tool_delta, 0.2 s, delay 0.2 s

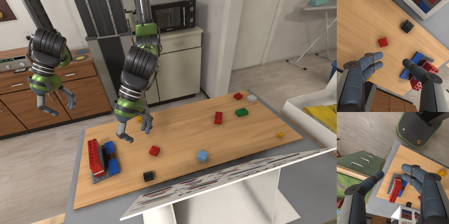R -438 365 492, 0 100 0, 70 0 71, 38, tips 0 -28 145, 12 27 147, -12 27 147. L -138 404 376, 1 100 1, -72 1 -70, 41, tips 0 30 145, 12 -29 147, -12 -29 147. Camera 547, -6 64 76, 100 9 0

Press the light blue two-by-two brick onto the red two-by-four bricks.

R500500500t500501500i500500500m500500500 L587423525500500478500t500500500i500500500m500501500
